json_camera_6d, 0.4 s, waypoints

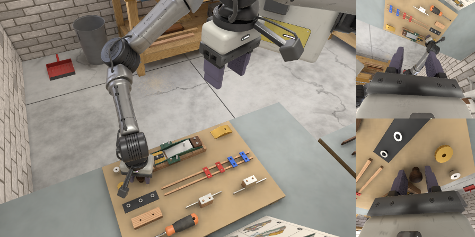R -124 191 829, 0 65 76, -100 -8 6, 42. L 89 -88 476, 0 65 76, -79 47 -40, 52. Base. Camera 808, 0 -65 -76
{"right": {"position": [-0.124, 0.191, 0.829], "rotation": [-0.099, 0.759, -0.643, -0.995, -0.079, 0.060], "gripper": 0.042}, "left": {"position": [0.089, -0.088, 0.476], "rotation": [0.614, 0.600, -0.513, -0.789, 0.466, -0.400], "gripper": 0.052}, "base": [0.000, 0.000, 0.000]}

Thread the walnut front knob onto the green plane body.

{"right": {"position": [-0.124, 0.191, 0.829], "rotation": [-0.100, 0.759, -0.643, -0.995, -0.079, 0.060], "gripper": 0.036}, "left": {"position": [0.089, -0.088, 0.476], "rotation": [0.614, 0.600, -0.513, -0.789, 0.466, -0.399], "gripper": 0.052}, "base": [0.000, 0.000, 0.000]}
